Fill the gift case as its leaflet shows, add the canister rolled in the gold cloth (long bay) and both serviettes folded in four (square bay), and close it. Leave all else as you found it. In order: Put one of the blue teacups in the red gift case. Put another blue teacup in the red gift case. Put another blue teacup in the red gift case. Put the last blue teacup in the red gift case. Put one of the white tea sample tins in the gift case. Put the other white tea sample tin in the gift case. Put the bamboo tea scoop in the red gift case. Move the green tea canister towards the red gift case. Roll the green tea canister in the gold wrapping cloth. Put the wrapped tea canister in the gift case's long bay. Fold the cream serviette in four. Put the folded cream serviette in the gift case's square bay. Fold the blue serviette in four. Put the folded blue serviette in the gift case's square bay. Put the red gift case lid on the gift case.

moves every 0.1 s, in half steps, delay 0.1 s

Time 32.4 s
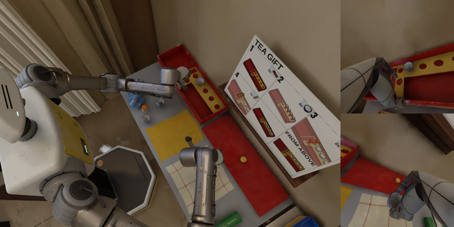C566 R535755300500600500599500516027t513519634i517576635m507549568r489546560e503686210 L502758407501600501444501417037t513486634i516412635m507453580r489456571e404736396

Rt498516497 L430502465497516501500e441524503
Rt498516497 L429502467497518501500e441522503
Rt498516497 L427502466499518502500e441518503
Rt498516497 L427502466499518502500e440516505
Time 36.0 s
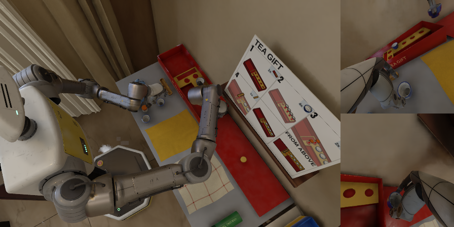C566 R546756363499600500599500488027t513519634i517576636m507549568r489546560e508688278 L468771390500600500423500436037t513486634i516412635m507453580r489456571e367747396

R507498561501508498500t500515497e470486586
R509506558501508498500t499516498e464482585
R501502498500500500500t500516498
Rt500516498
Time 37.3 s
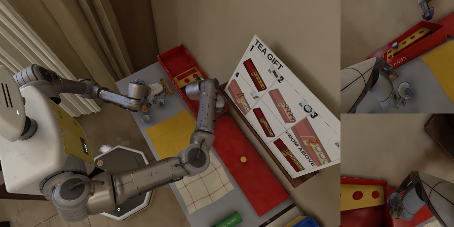C566 R543755366500600500600500491027t513519634i517576635m507549568r489546560e508686282 L468771391500600500423500436037t513486634i516412635m507453580r489456571e367747396

R473488446503470495500t500516497
R478486449503468495500t500516497
R482486451503468495500t500516497
R482488451503468495500t500516497
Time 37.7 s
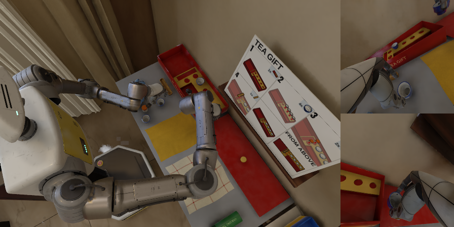C566 R536753353505600503599494515027t513519634i517576635m507549568r489546560e514683260 L468771390500600500423500436037t513486634i516412635m507453580r489456571e367747396

R482486451503468495500t500516498e506490421
R480486450503468495500t500516498
R480488450505468496500t500516498
R482488451505468496500t500516497i501486497
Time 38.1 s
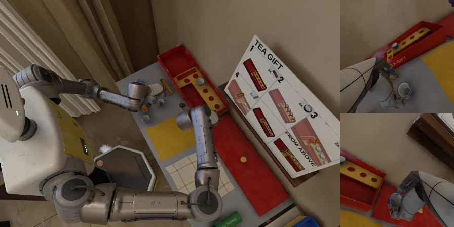C566 R533750344508599507593490535027t513519634i517576635m507549568r489546560e514680247 L468771390500600500423500436037t513486634i516412635m507453580r489456571e367747396

R482488451503468495500t500516497
R481486453503468495500t500516497
R483486453503470495500t500516497
R483488452505470496500t500516497
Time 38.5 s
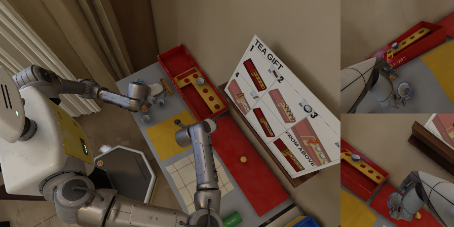C566 R529748334511599512581485556027t513519634i516576635m507549568r489546560e513675230 L469771390500600500423500436037t513486634i516412635m507453580r489456571e367747396

R482488451505468496500t500516497
R482488451504468493500t499515497
R482486451504468493500t499515497
R481486453505468496500t499516497
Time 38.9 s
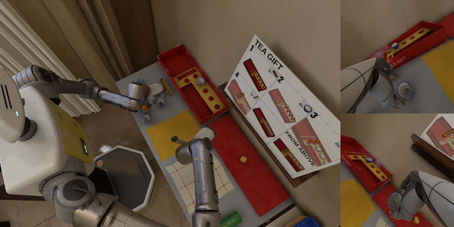C566 R526746324512598517565479573027t513519634i516576635m507549568r489546560e509669216 L469771390500600500423500436037t513486634i516412635m507453580r489456571e367747396

R483488454505468496500t499516497
R486490460503474495500t499516497
R489492471502480497500t499516497
R493494484t499516497
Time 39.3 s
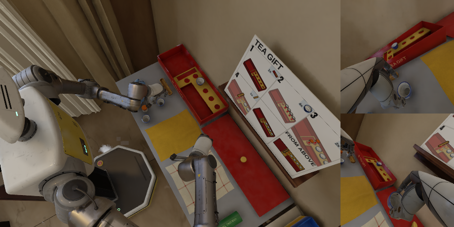C566 R522743314512597522545474586027t513519634i516576635m507549568r489546560e504659203 L469771390500600500423500436037t513486634i516412635m507453580r489456571e367747396

R498496495502496501500t499516497
R497498501t499515497i502485496
Rt499515497
Rt499516497
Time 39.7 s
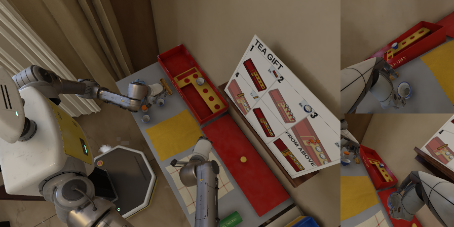C566 R522743312511596524542474587027t513519634i516576635m507549568r489546560e503658203 L469771390500600500423500436037t513486634i516412635m507453580r489456571e367747396

Rt499516498i502486497
Rt499516498
Rt499516497 L499498497 B500502500
Rt499516497 L502498492 B500505500
Rt499516497 L505500487 B500507500
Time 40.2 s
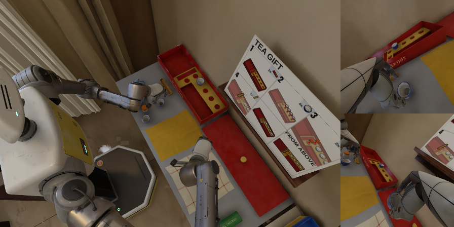C566 R522743312511596524542474587027t513519634i517576635m507549568r489546560e503658203 L469771390500600500423500436037t513486634i516412635m507453580r489456571e367747396

Rt499516497 L507500483 B500510500
Rt499516497 L509498480 B500512500
Rt499516497 L510498478 B500513499
Rt499516497 L512498475 B500514500
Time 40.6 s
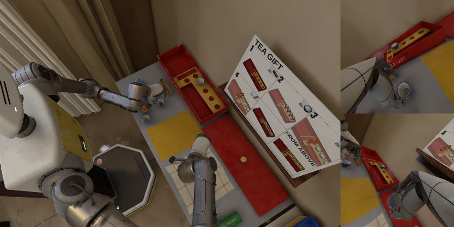C566 R520743316511596524542474587027t513519634i517576635m507549568r489546560e501658206 L469771390500600500423500436037t513486634i516412635m507453580r489456571e368748397

Rt499516497 L513498473 B500515500
Rt499516497 L514498476 B500515500
Rt499516497 L512500475 B500515500
Rt498516497 L510500478 B500514500
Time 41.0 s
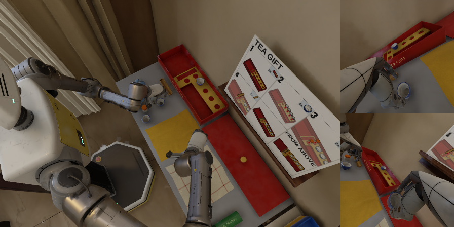C566 R517743321511596524542474587027t513519634i517576635m507549568r489546560e498658212 L469771390500600500423500436037t513486634i516412635m507453580r489456571e370749399

Rt498516497 L509498480 B500512500
Rt498516497 L507498483 B500510500
Rt498516497 L505498487e514498499 B500507500
Rt498516497 L503498490 B500505500
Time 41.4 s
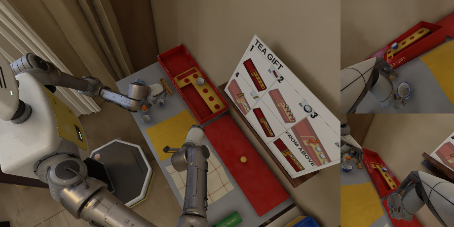C566 R514743326511596524542474587027t513519634i517576635m507549568r489546560e495658217 L469771390500600500423500436037t513486634i516412635m507453580r489456571e370750401

Rt498516497
Rt498516497
Rt498516497
Rt498516497
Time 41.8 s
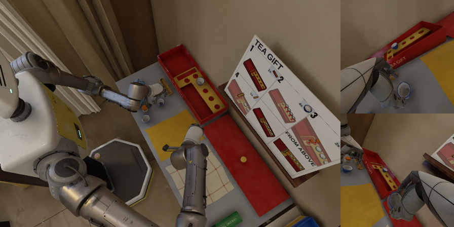C566 R514743327511596524542474587027t513519634i517576635m507549568r489546560e495658218 L469771390500600500423500436037t513486634i516412635m507453580r489456571e371750402

Rt498516497
Rt498516497
Rt498516497
Rt498516497
Rt498516497
Rt498516497
Rt498516497
R497502501t498516497 L497498501
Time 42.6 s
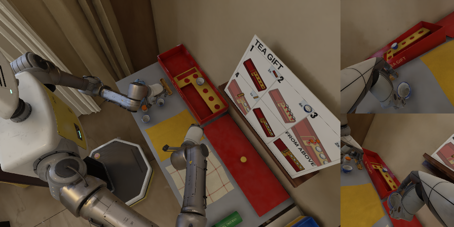C566 R514743327511596524542474587027t513519634i517576635m507549568r489546560e495658218 L469771390500600500423500436037t513486634i516412635m507453580r489456571e370750402

R497508501t498516497e503512504 L497496501e508510502
R497518501t498516497e503520504 Le512518502
R497526501t498516497e503528504 Le515526502
R497530501t498516497e501532503 Le517528503
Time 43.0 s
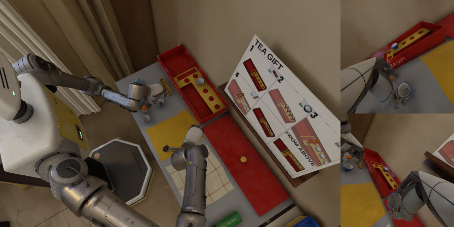C566 R514746327511596524542474587027t513519634i517576635m507549568r489546560e495660218 L469771390500600500423500437037t513486634i516412635m507453580r489456571e371752402

R496532500t498516497e501536503 Le521532503
R496532500t498516497i502485496e501536503 Le521532503
R496530503t498516497e503534504 L497498501e521528503
R497528501t498515497e503530504 L497500501e517524503
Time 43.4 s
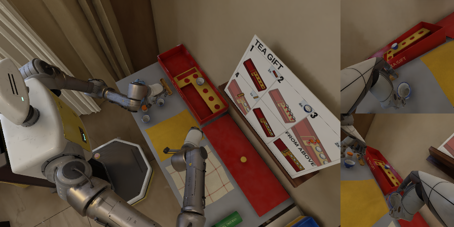C566 R514754327511596524542474587027t513519634i517576635m507549568r489546560e495668218 L469771390500600500423500436037t513486634i516412635m507453580r489456571e375758402

R497520501t498515497e503524504 Le515518502
R497512501t498516497 L497500501
Rt498516497
Rt498516497
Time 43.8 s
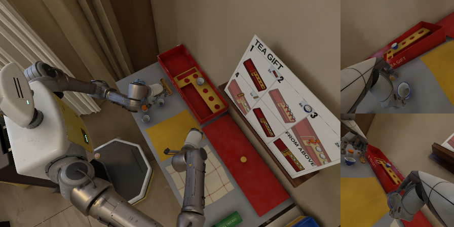C566 R514758327511596524542474587027t513519634i517576635m507549568r489546560e495673218 L469771390500600500423500436037t513486634i516412635m507453580r489456571e377762403

Rt498516497
Rt498516497
Rt498516497
R496498503500502500500t498516497
R496498511499508502500t498516497 L497498501498500499500
R496498523495516504500t498516497 L497498501497500496500
